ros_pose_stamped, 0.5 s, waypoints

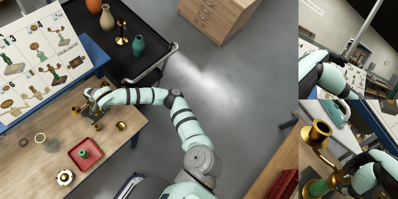R 574 -236 1034, 4 -2 -100, 100 -8 5, 29, tips 13 18 104, 20 60 105, 5 60 105. L 432 229 1434, -3 -100 -6, -96 4 -27, 81, tips 13 10 103, 18 -89 104, 3 -89 105. Base. Camera 188 -22 1952, 17 -39 -91, -80 -59 11
right_pose: {position: {x: 0.5740, y: -0.2355, z: 1.0341}, orientation: {x: 0.736, y: 0.677, z: 0.008, w: 0.024}}
right_gripper: {position: 0.0288}
right_thumb: {thumb_x: 0.0127, thumb_y: 0.0185, thumb_z: 0.1043}
right_index: {index_x: 0.0201, index_y: 0.0597, index_z: 0.1053}
right_middle: {middle_x: 0.0051, middle_y: 0.0602, middle_z: 0.1054}
left_pose: {position: {x: 0.4325, y: 0.2285, z: 1.4340}, orientation: {x: 0.433, y: -0.587, z: 0.540, w: 0.420}}
left_gripper: {position: 0.0806}
left_thumb: {thumb_x: 0.0127, thumb_y: 0.0103, thumb_z: 0.1033}
left_index: {index_x: 0.0178, index_y: -0.0890, index_z: 0.1043}
left_middle: {middle_x: 0.0034, middle_y: -0.0895, middle_z: 0.1053}
base: {forward: 0.0000, left: 0.0000, turn_left: 0.000}

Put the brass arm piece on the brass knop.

right_pose: {position: {x: 0.5738, y: -0.2356, z: 1.0351}, orientation: {x: 0.736, y: 0.677, z: 0.010, w: 0.022}}
right_gripper: {position: 0.0355}
right_thumb: {thumb_x: 0.0130, thumb_y: 0.0148, thumb_z: 0.1046}
right_index: {index_x: 0.0204, index_y: 0.0636, index_z: 0.1057}
right_middle: {middle_x: 0.0051, middle_y: 0.0643, middle_z: 0.1057}
left_pose: {position: {x: 0.4321, y: 0.2287, z: 1.4341}, orientation: {x: 0.433, y: -0.584, z: 0.542, w: 0.421}}
base: {forward: 0.0000, left: -0.0001, turn_left: -0.001}
